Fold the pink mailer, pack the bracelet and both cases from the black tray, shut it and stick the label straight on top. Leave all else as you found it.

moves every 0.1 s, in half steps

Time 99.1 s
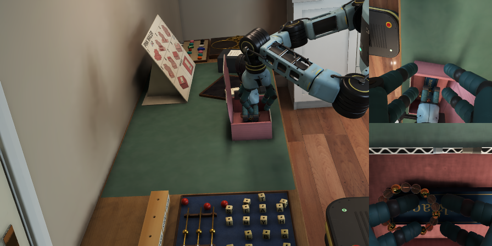C528 R538709636499600500491500400022t519481608i519519608m481519608r481482608e590651693 L539667584502598521400504494032t518524631i519476631m481476631r481524631e596643533

R513454501
R521442504t500499501i500501501m500501501r500499501
R524426524500504500500
R524414552500512500500
R529426588499526499500m500501500r500499500e505474592
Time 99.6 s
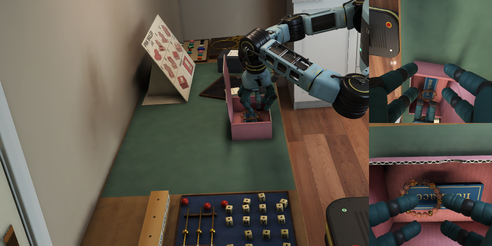C528 R541697638499600500489500401023t519480609i519520609m481519609r481481609e589647700 L539668584502598521400504494032t518524631i519476631m481476631r481524631e596643533

R533444614500538497500
R535466633500548497500
R532476641500556497500
R522486646501566499500
R512490647501576499500
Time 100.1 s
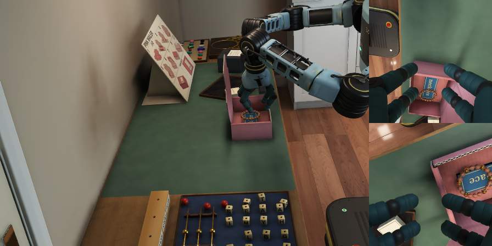C528 R548687667498600499454499411024t519480609i519520609m481520609r481480609e596645726 L539667584502598521400504494032t518524631i519476631m481476631r481524631e597643532

R496494643501582499500
R479494632500586497500
R455496611500590497500e517488528
R435496588501588499500
R428496564503578500500
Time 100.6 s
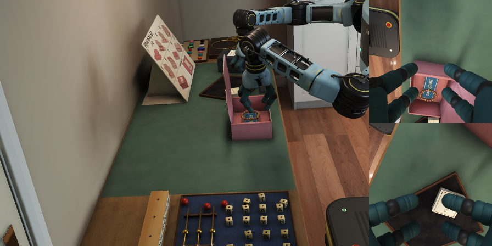C528 R542686694500600500409500458024t519480609i519520609m481520609r481480609e603645738 L539667585502598521400504494032t518524631i519476631m481476631r481524631e596643533

R435496543501564501500
R458498523501540501500
R480498511
hold
hold
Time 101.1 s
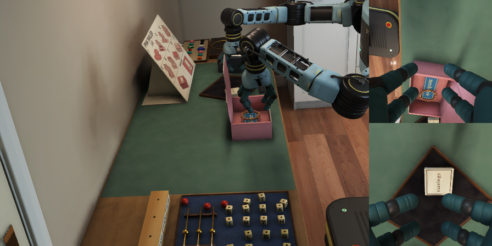C528 R532685699500600500401500486024t519480609i519520609m481520609r481480609e600643734 L539667584502598521400504494032t518524631i519476631m481476631r481524631e596643533

hold
hold
hold
R501500499
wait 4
Rt500495507i500506507m500505507r500495507
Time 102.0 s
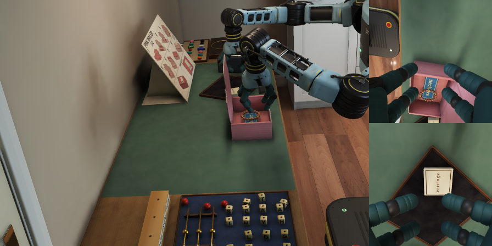C528 R532685699500600501401500486024t519480609i519520609m481520609r481480609e600643734 L539667584502598521400504494032t518524631i519476631m481476631r481524631e596643533

Rt500482517i500520518m500519518r500481518
Rt500467521i500536522m500536522r500464522
Rt500462514i500536516m500536516r500463516
Rt500474506i500530506m500530506r500470506
Rt500487500
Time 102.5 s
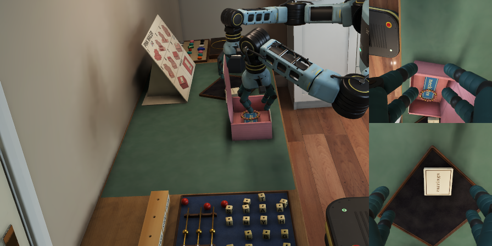C528 R532685699500600501401500486108t519438632i519561632m481561632r481439632e600643734 L539667585502598521400504494032t518524631i519476631m481476631r481524631e596643533

Rt500495499
hold
R503500500t500504500i500494500m500494500r500506500
R500504500t500512500i500488500m500488500r500512500
R497508500t500512500m500488500r500512500
R493512501t500511500i500490500m500489500r500511500
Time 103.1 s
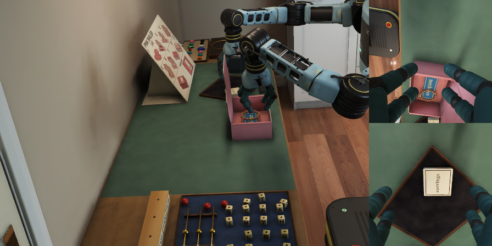C528 R532686699500600501401500486095t519445631i519557632m481556632r481444631e600644733 L539667584502598521400504494032t518524631i519476631m481476631r481524631e596643533

R492516500t500511500i500489500m500489500r500511500
R492518500t500505500i500490500m500491500r500509500
R492518500t500504500i500496500m500496500r500504500
R492518503499502501500t500502500i500497500m500497500r500503500
R492518503t500503500i500498500m500498500r500503500
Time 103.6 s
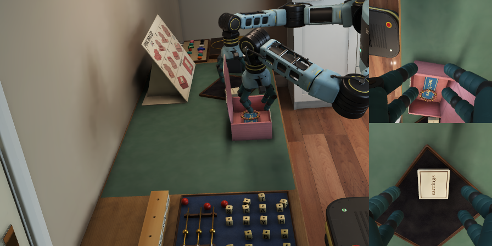C528 R529690699500600500401500486076t519454631i519547632m481546631r481454631e599645731 L539667584502598521400504494032t518524631i519476631m481476631r481524631e596643533

R496520501t500506500i500491500m500491500r500509500
R500520500500500500500t500501500i500498500m500498500r500502500
R501520499r500499500
R503520500
R501522501
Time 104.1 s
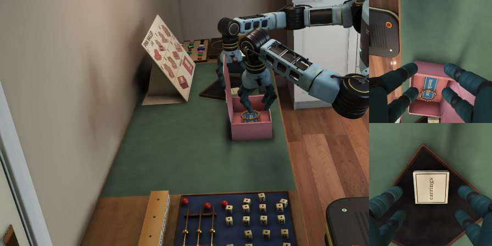C528 R529695699500600500401500487070t519457631i519543632m481543632r481457631e599647731 L539667584502598521400504494032t518524631i519476631m481476631r481524631e596643533

R501522501m500501500
R501522501
R503522500
R503528500
R503532500
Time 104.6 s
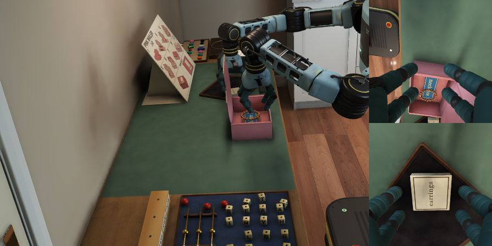C528 R529700699500600500401500487071t519456631i519544632m481543632r481456631e599649731 L539667584502598521400504494032t518524631i519476631m481476631r481524631e596643533

R503532500
R503524500
hold
R503506503
hold
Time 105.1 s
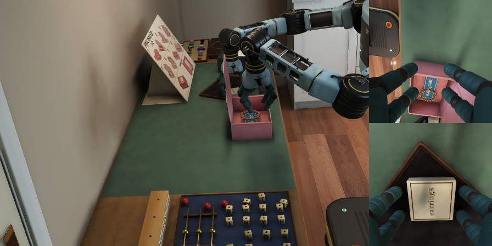C528 R529705699500600500401500487071t519456631i519544632m481543632r481456631e599652730 L539667584502598521400504494032t518524631i519476631m481476631r481524631e596643533

Rt500505500i500496500m500496500r500504500
R503498500
hold
Rt500505500i500496500m500496500r500504500
Rt500505500i500496500m500496500r500504500
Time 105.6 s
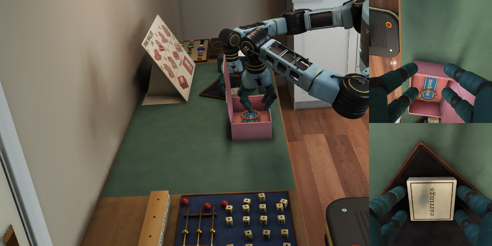C528 R529705699500600500401500487062t519462631i519540632m481540632r481460631e599652730 L539667584502598521400504494032t518524631i519476631m481476631r481524631e596643533

Rt500505500i500496500m500496500r500504500
Rt500505500i500496500m500495500r500505500
Rt500499500i500500499m500500499r500505500
Rt500499500r500505500
Rt500504499i500495499m500495499r500504499
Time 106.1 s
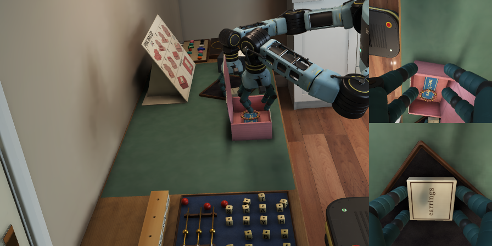C528 R529705699500600500401500487058t519464631i519539631m481538631r481465632e599652730 L539667584502598521400504494032t518524631i519476631m481476631r481524631e596643533

Rt500509499i500488499m500487499r500511498
Rt500513498i500482498m500481498r500517497
Ri500482497m500481497
Rr500517497
Rm500483497
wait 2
R501484501
R503466500
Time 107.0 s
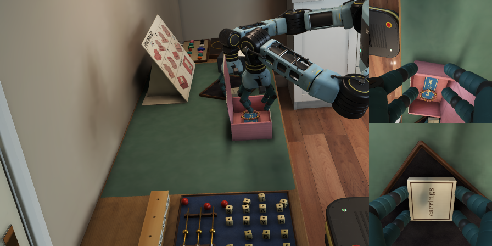C528 R529705699500600500401500487053t519467631i519536631m481536631r481466631e599651730 L539667585502598521400504494032t518524631i519476631m481476631r481524631e596643533

R507440493500502500500e496472499
R515422482500504500500e493464499
R531420460500510500500
R548432438500518500500
R562448415499524499500
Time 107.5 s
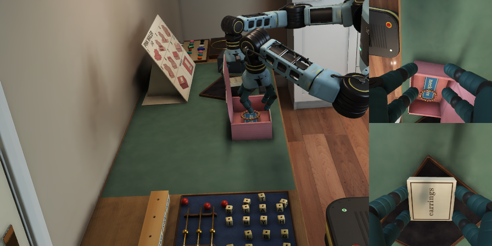C528 R533690693499600500400499492053t519467631i519536631m481536631r481466631e599646732 L539668585502598521400504494032t518524631i519476631m481476631r481524631e597643532

R567460398499526499500
R560472385499524499500
R546482377499518499500
R525492370499512499500
R506498366e461492400
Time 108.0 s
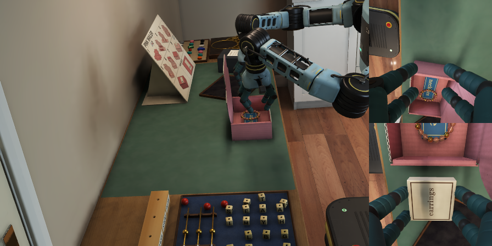C528 R544684668500600500400500508053t519467631i519536631m481536631r481466631e595646723 L539667584502598521400504494032t518524631i519476631m481476631r481524631e596643533

R495502363e466488387
R491502361e473484377
R491502361e482484370
R491502364e494482364
R492502380
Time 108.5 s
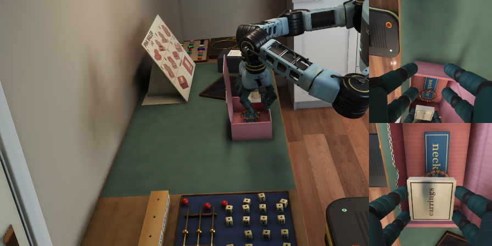C528 R541685637501600500400501509053t519467631i519536631m481536631r481466631e589642696 L539668584502598521400504494032t518524631i519476631m481476631r481524631e596643533

R494502404
R498502442
hold
hold
R500498503
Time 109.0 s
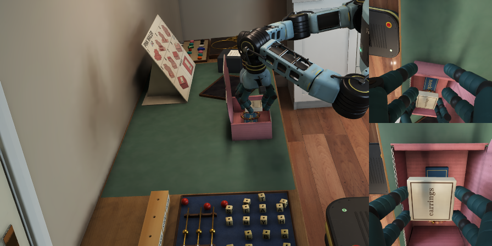C528 R540685624500600500400500509053t519467631i519536631m481536631r481466631e591640682 L539667584502598521400504494032t518524631i519476631m481476631r481524631e596643533

hold
hold
R500530503
R496562504
R489582506501500501500
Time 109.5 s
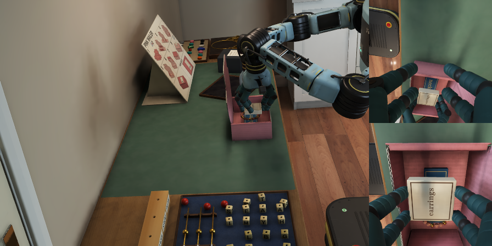C528 R540690624500600500400500509053t519467631i519536631m481536631r481466631e591643682 L539667584502598521400504494032t518524631i519476631m481476631r481524631e596643533

R484578504
R490562504
R497542503500500500500t500508499i500487499m500487498r500512498
R500520503t500503500i500496500m500496500r500504500
R503508503t500499500i500501500m500501500r500499500
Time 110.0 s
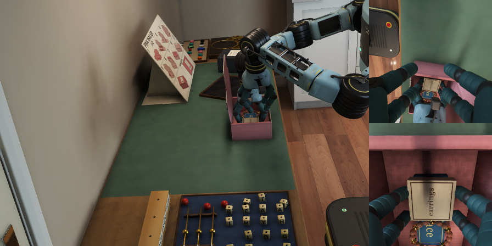C528 R537703625500600501400500509054t519467631i519537631m481536631r481466631e592648679 L539667584502598521400504494032t518524631i519476631m481476631r481524631e596643533

Rt500497500i500503500m500503500r500497500
Rt500495500i500505500m500505500r500495500
hold
Rt500496500i500502500m500502500
Ri500499500
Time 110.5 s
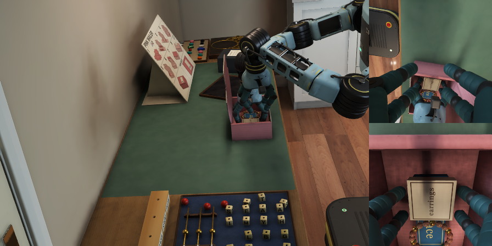C528 R537703625500600501400500509065t519460631i519542631m481541631r481461631e592648679 L539667584502598521400504494032t518524631i519476631m481476631r481524631e596643533

Rm500499500
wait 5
R504498504
hold
hold
hold
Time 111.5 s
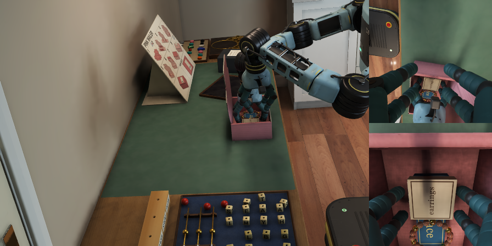C528 R537703625500600501400500509065t519460631i519541631m481541631r481460631e592648679 L539667584502598521400504494032t518524631i519476631m481476631r481524631e596643533

R503486503 Lt500496500i500504500m500504500r500496501
R504472501 Lt500493498i500511497m500511497r500490498
R510456501 Lt500496500i500503500m500504500r500497500
R518444504500498500500 Lt500492498i500513496m500513496r500488496
R521426518500490500500e492468537 Lt500502501i500499501m500498501r500501501
